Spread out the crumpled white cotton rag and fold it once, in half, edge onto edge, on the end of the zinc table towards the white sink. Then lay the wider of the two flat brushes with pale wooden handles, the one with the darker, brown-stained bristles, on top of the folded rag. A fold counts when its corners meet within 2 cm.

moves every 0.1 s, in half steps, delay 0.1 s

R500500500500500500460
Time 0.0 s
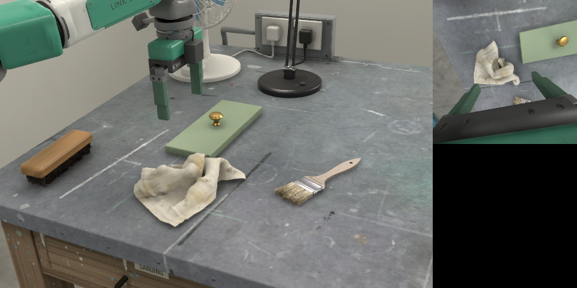C529 R477599477500600500545500589110e411550422

R497512488500492500460
R493532467503478500460
R486554443503464500460
R482570425503454500460
R480580418503446500460e444532461
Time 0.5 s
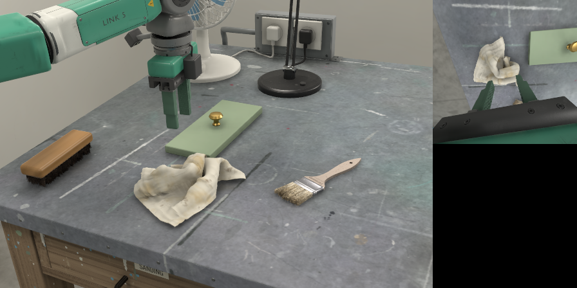C529 R475605470500600501530499595037e407553419

R480584418503442500478e446528465
R485590435503454500500e454532477
R488598457503472500500e471540492
R492594481501488498500
R496576495
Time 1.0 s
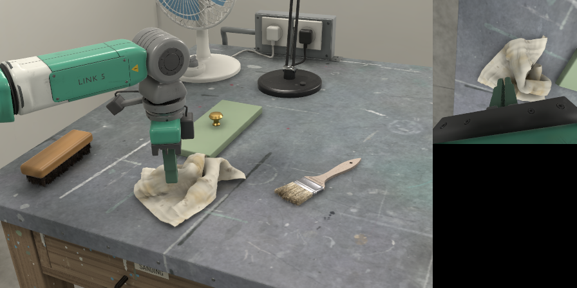C529 R471627455499600504496496600004e396561413

R499556502
R502540504
R500524503
hold
R499510502500500500497
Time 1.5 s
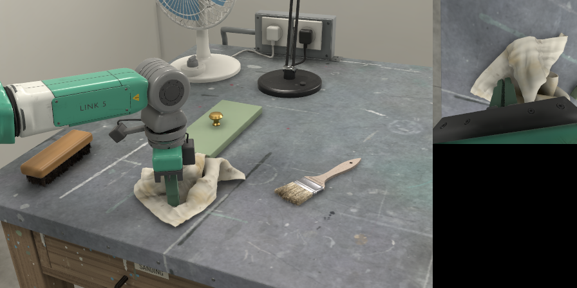C529 R471637455500600503495497600004e394567414

hold
hold
R498510503502500501506
hold
R497510500
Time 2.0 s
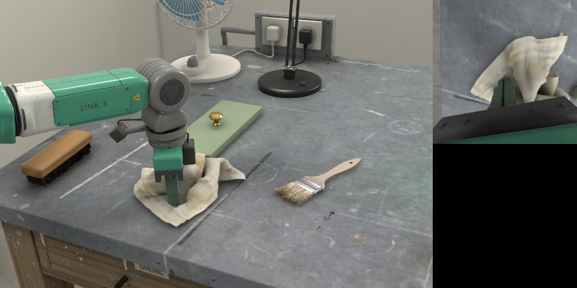C529 R471637455500600503494497600002e395567415

hold
hold
R492506501500494500540
R485504503500486500540
R479504501500480500540
R478504503502480501540
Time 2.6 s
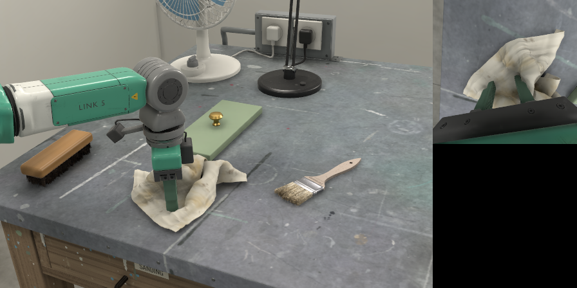C529 R470637456500600503489497599042e394567414

R475502503502480501540
R473504502502480501540e484494488
R473504499502482501528e486494489
R474500500502484501500e487494490
R483482502499492502500e492488491
